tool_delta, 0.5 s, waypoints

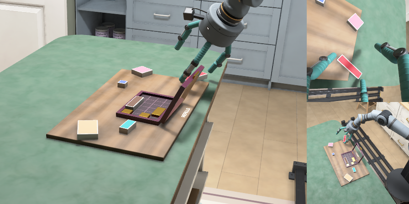R 121 445 1259, -38 82 43, -55 -58 61, 116. Camera 494, 2 41 91, 100 -4 0

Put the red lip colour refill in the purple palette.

R499499505500499501483
